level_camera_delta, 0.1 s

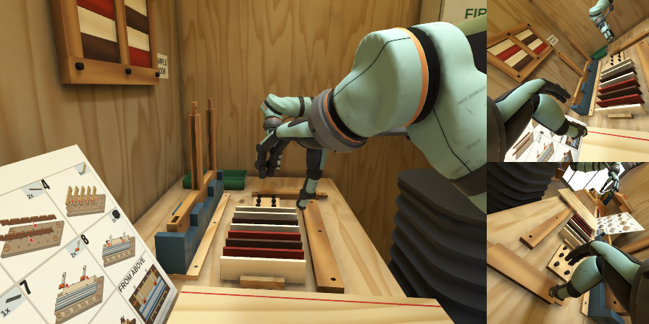R 105 243 943, 4 100 0, -16 0 -99, 55, tips 13 5 105, 18 73 105, 4 73 105. L 54 126 386, -20 94 28, 54 34 -77, 59, tips 12 -4 105, 17 -75 106, 4 -75 105. Base. Camera 353, 0 24 97, 100 1 0

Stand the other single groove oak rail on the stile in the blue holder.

R524521501497494483501t500499500i500500500m500500500 L500500500500500500499t500500500i500500500m500500500 B500500500
